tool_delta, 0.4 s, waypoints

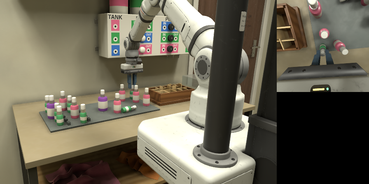R -30 301 1222, 1 100 0, -86 1 -50, 17. Base. Camera 382, 0 26 96, 100 -2 0

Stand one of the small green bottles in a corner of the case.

R502485455500500500483 B500500500
